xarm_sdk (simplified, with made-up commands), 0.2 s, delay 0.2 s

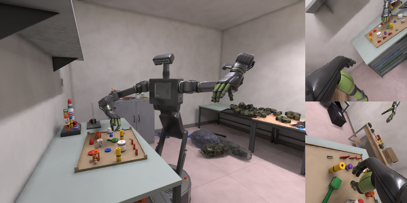R 513 -183 110, 24 11 -96, -8 99 10, 18, tips 15 30 124, 24 63 125, 6 64 125, -10 40 66, -21 39 60. L 441 500 366, 1 -1 -100, -76 65 -1, 96, tips 15 12 123, 21 -106 124, 4 -106 125, -13 -107 122, -28 -104 102. Base. Camera 1218 533 459, -86 -49 -15, -49 87 0
right.set_servo_cartesian([512.9, -183.0, 110.2, 174.2, 14.6, -176.8])
right.set_gripper_position(161)
right.move_thumb(14.6, 30.3, 124.3)
right.move_index(23.8, 63.4, 125.0)
right.move_middle(6.0, 63.7, 125.1)
right.move_ring(-9.9, 40.4, 65.9)
right.move_little(-21.1, 39.4, 59.7)
left.set_servo_cartesian([441.2, 499.8, 365.6, -179.3, -0.2, -130.4])
left.set_gripper_position(850)
left.move_thumb(15.1, 12.0, 123.1)
left.move_index(21.1, -105.7, 124.2)
left.move_middle(4.0, -106.2, 125.3)
left.move_ring(-12.5, -106.9, 121.5)
left.move_little(-28.1, -104.4, 102.2)
base.move(0.0, 0.0, 0.0)

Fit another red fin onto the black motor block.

right.set_servo_cartesian([497.4, -153.4, 112.8, 174.0, 20.9, -164.6])
right.move_thumb(14.8, 30.1, 124.1)
right.move_index(23.7, 63.5, 124.9)
right.move_ring(-9.9, 40.7, 65.8)
right.move_little(-20.8, 39.4, 59.8)
left.set_servo_cartesian([442.0, 500.7, 364.6, -179.3, -0.2, -130.4])
